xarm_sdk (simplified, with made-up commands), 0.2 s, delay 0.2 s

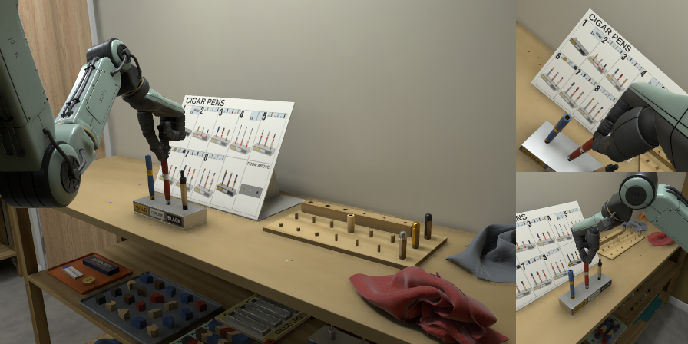R 420 433 168, 5 2 -100, 89 44 5, 0, tips 19 49 149, 23 62 150, 8 53 80, -13 51 71. Camera 134 -702 414, 41 88 -26, 90 -43 -4
arm.set_servo_cartesian([420.0, 433.0, 167.7, 176.9, 0.0, 116.4])
arm.set_gripper_position(0)
arm.move_thumb(18.6, 48.6, 148.7)
arm.move_index(23.0, 61.8, 150.3)
arm.move_middle(8.3, 52.6, 80.0)
arm.move_ring(-13.3, 50.7, 71.0)

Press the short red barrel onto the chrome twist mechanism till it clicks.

arm.set_servo_cartesian([420.1, 432.6, 160.9, 177.3, 0.2, 116.4])
arm.move_thumb(20.5, 55.6, 146.6)
arm.move_index(23.5, 55.1, 148.3)
arm.move_middle(8.3, 52.8, 81.3)
arm.move_ring(-13.3, 49.8, 72.4)
